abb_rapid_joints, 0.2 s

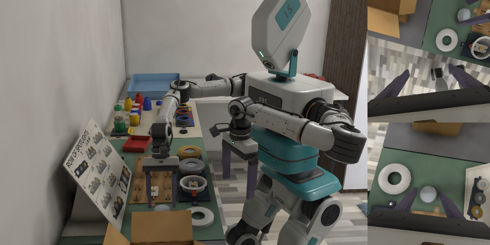R joints 91 15 -104 71 -79 56 -14, 577 18 39, 15 35 -92, 92 -39 0, 74. L joints 103 52 -88 118 103 -97 66, 388 209 169, 0 0 -100, 0 -100 0, 128. Torso joints 296. Base. Camera 980 1077 778, -39 -85 -36, -90 43 -1
T_ROB_R: MoveAbsJ [91.1,14.8,-104.0,70.9,-79.3,55.6,-13.6], vmax, fine, tool0;
T_ROB_R: g_MoveTo 73.9;
T_ROB_L: MoveAbsJ [102.8,52.2,-88.1,117.6,102.6,-96.9,66.4], vmax, fine, tool0;
T_ROB_L: g_MoveTo 128.0;
Set_torso [296.4];
Set_base [0.0,0.0,0.0];

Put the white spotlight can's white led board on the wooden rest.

T_ROB_R: MoveAbsJ [94.3,15.6,-102.4,72.4,-77.8,58.8,-12.8], vmax, fine, tool0;
Set_base [-0.2,0.0,0.0];
